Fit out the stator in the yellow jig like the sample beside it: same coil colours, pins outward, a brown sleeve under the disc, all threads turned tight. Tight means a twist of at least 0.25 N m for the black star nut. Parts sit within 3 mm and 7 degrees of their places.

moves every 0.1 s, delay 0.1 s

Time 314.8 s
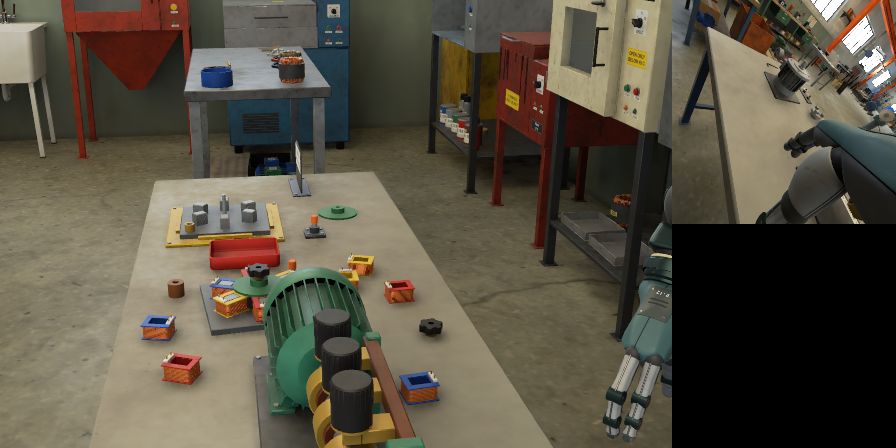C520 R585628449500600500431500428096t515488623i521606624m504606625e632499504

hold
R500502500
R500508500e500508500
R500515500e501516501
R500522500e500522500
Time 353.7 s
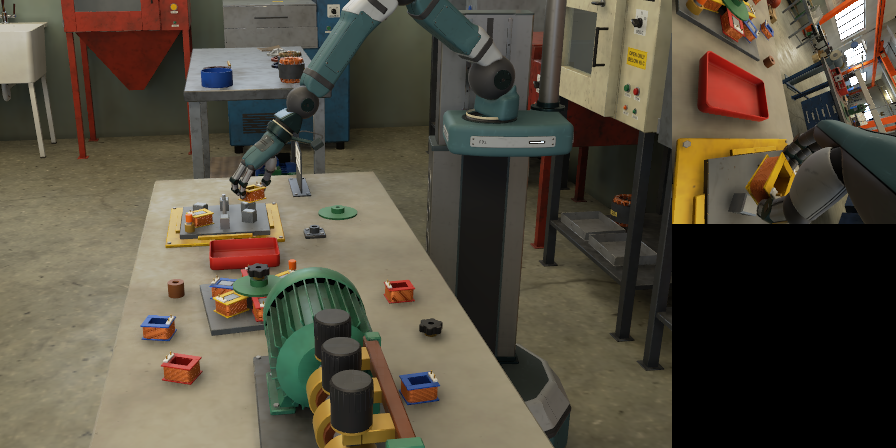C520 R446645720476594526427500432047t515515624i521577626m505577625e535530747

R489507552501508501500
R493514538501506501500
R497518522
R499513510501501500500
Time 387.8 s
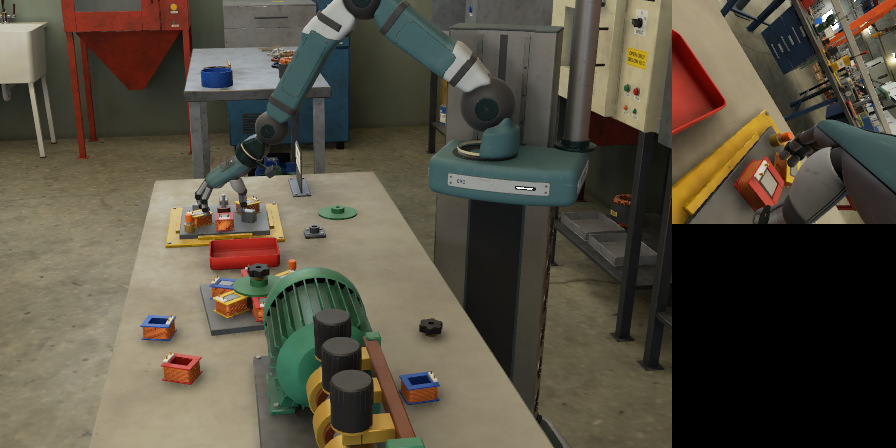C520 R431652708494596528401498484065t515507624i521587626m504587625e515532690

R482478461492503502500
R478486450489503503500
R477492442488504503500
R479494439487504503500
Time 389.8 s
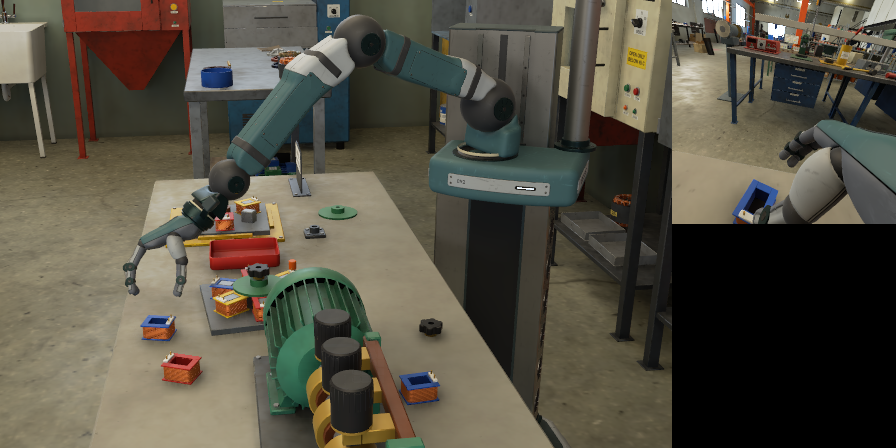C520 R418654583494585448401500511065t515507624i521587626m504587625e509553641

R503514492498500500500
hold
hold
hold
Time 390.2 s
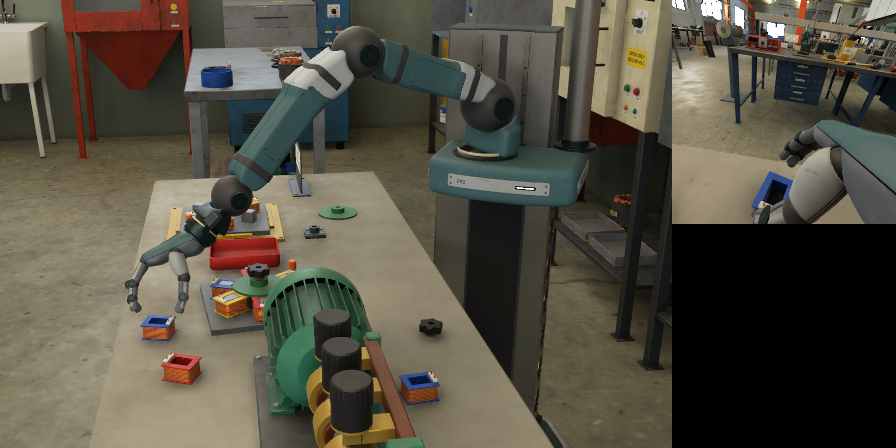C520 R418657581494585447401500512065t515507624i521587626m504587625e508556640

R500509500t500498500i500503500m500503500
R500517500
R499521500t500498500m500502500
R499519501
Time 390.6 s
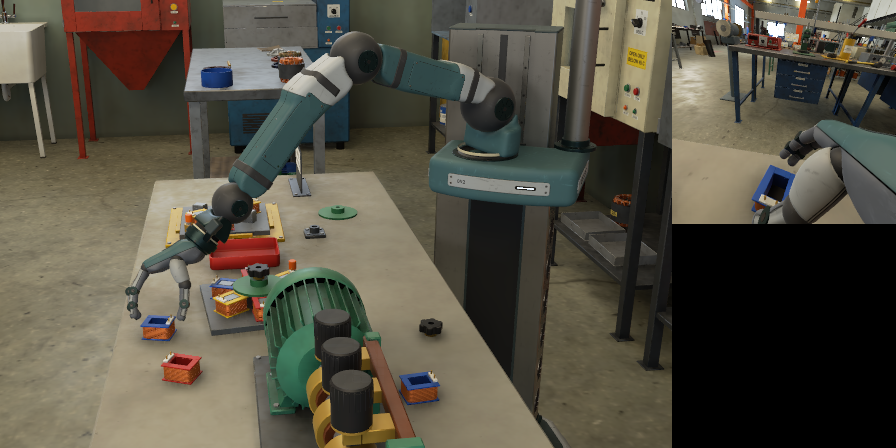C520 R418663581494585447401500512069t515505624i521589626m504589625e507560639

R500512501
hold
hold
hold
Rt500512500i500490500m500488500
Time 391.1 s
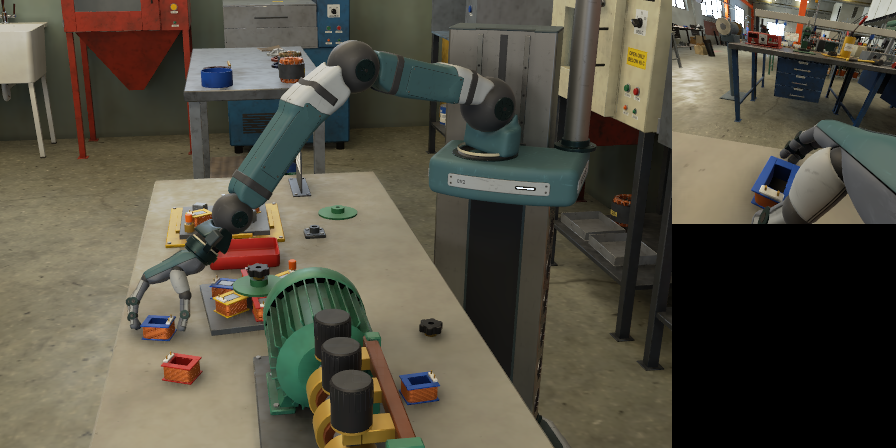C520 R418666581494585447401500512070t515505624i521589626m504589625e506562639

hold
Rt500511500i500490500m500488500
Rt500510500i500489500m500495500
Rt500501499i500499499m500499499
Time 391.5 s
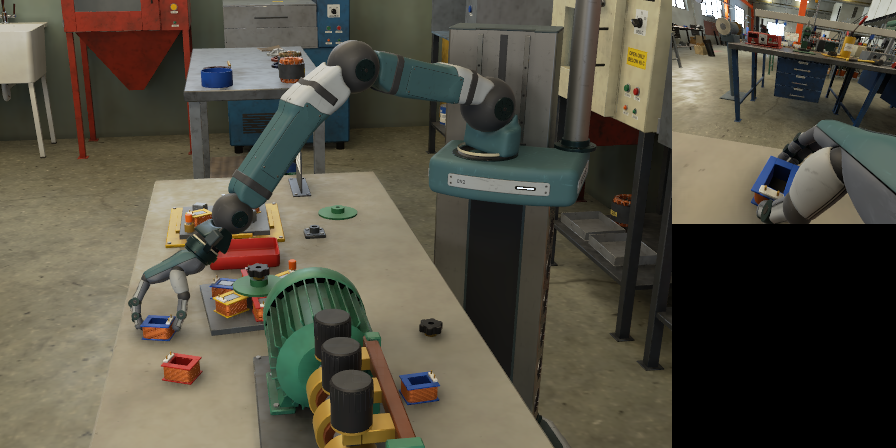C520 R418666581494585447401500512049t515515625i521579626m504578626e506562639

Rt501508499i500497499m500498499
Rt501514498i500493499m500496499
R500500500t501515498i500492499m500495499
R500500500504497500500t501516498i500490499m500492499
R499499498511491499500
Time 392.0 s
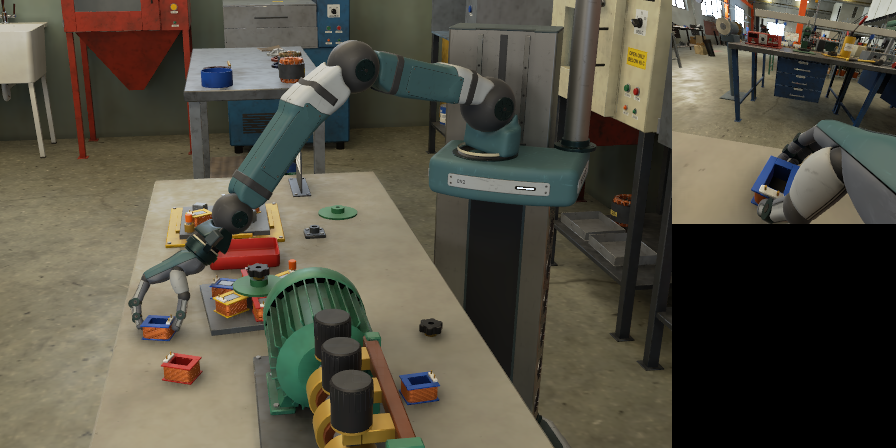C520 R418666581494585448401500511047t515516624i521578625m504578625e506562639

R499499497517484500500i500490498
R499499496521478501500
R499499495523475503500
R500499495522473505500
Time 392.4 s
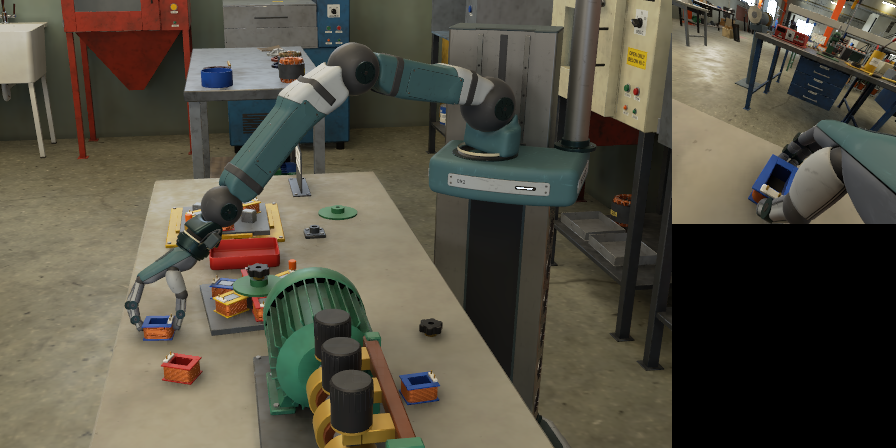C520 R418666581504596472401499485047t516515625i521577625m504577626e506565637

R501500496520472506500
R501500497518473508500
R501500497514477508500t499517497m500493498
R502501498511482506500
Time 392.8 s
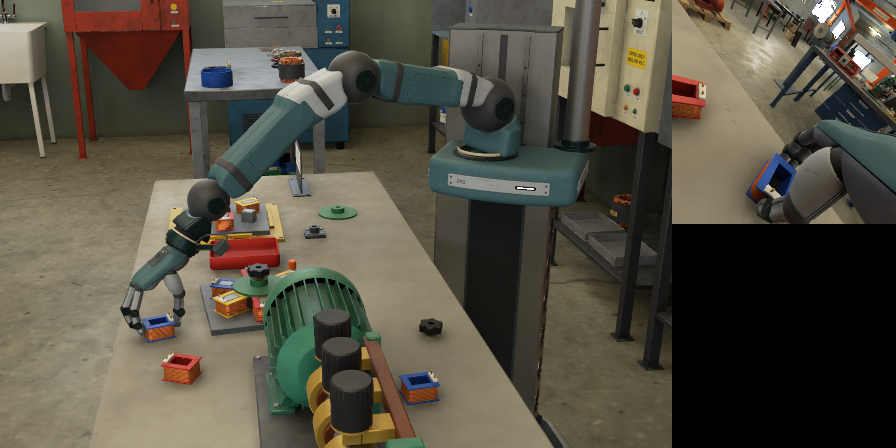C520 R418666580499600501415499448047t516515625i521577625m504577626e506567636

R500494503507489504500
R498480510502497502500
R494472524500504501500
R491473540499508500500
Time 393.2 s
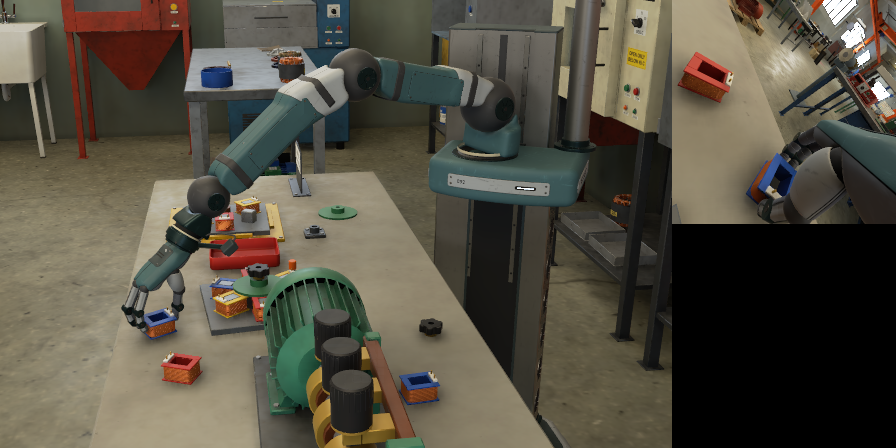C520 R418661583493599509422500438047t515515624i522577625m504577626e507561638

R489479554499510499500
R489483562499512499500
R492486566498513499500
R495488568499513499500
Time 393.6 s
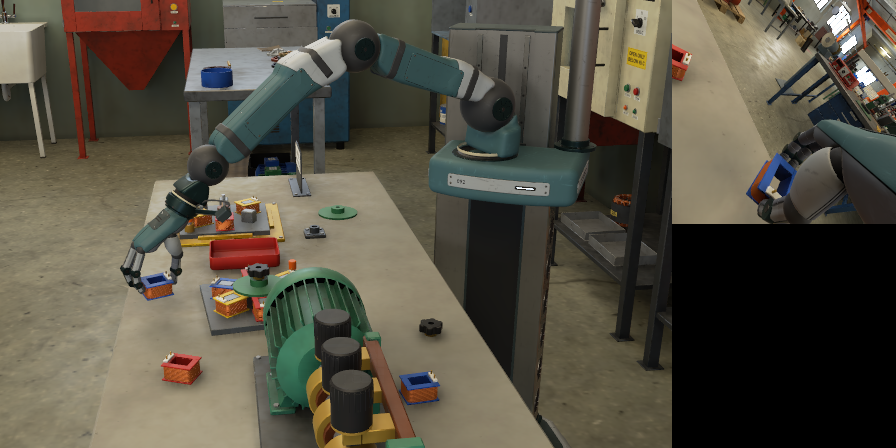C520 R413653606495600507413499451047t515515624i522577625m504577626e507549650

R497488569499513499500
R499489570499513499500
R503490570498514499500
R506491570498514499500
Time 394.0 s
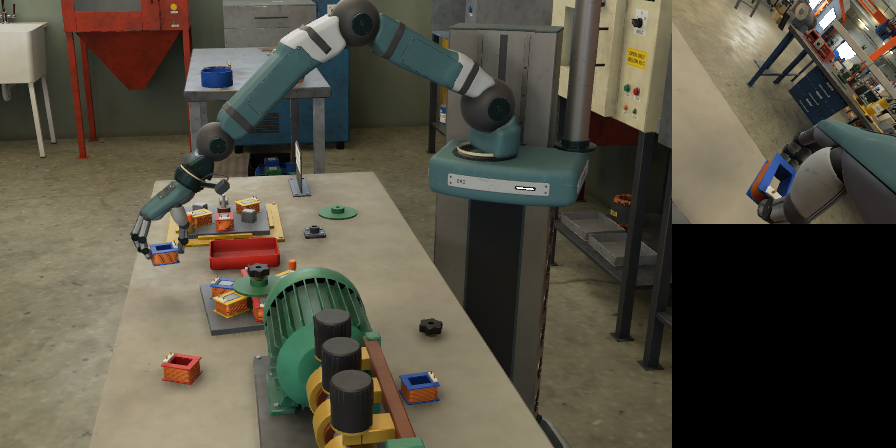C520 R413648635497600506405499469047t515516624i522577625m504577626e508540663

R509491570499514500500
R512492569499514500500
R515494568498514499500
R519495568498514499500
